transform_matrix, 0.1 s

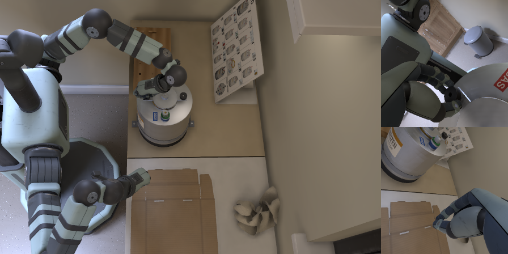R 360 -265 1047, 0 0 -100, 83 56 0, 0, tips 13 37 104, 14 46 105, 5 37 57, -8 35 50. L 420 63 1024, -1 1 -100, 98 -20 -1, 22, tips 15 -22 104, 22 -56 105, 4 -58 105, -9 -36 47. Base. Camera 372 -599 2264, 14 38 -91, 99 -14 9
right matrix: -0.564 0.826 0.002 0.360 0.826 0.564 0.000 -0.265 -0.001 0.002 -1.000 1.047; gripper: 0.000; thumb: 0.013 0.037 0.104; index: 0.014 0.046 0.105; middle: 0.005 0.037 0.057; ring: -0.008 0.035 0.050
left matrix: 0.200 0.980 -0.012 0.420 0.980 -0.200 0.012 0.063 0.009 -0.014 -1.000 1.024; gripper: 0.022; thumb: 0.015 -0.022 0.104; index: 0.022 -0.056 0.105; middle: 0.004 -0.058 0.105; ring: -0.009 -0.036 0.047
base: 0.000 0.000 0.000

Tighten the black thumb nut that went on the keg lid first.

right matrix: -0.564 0.826 0.002 0.360 0.826 0.564 -0.002 -0.265 -0.003 0.001 -1.000 1.048; thumb: 0.013 0.039 0.103; index: 0.014 0.044 0.104
left matrix: -0.161 0.987 -0.012 0.419 0.987 0.161 0.008 0.062 0.009 -0.010 -1.000 1.023; gripper: 0.032; thumb: 0.014 -0.016 0.104; index: 0.022 -0.061 0.105; middle: 0.005 -0.064 0.105; ring: -0.009 -0.036 0.050
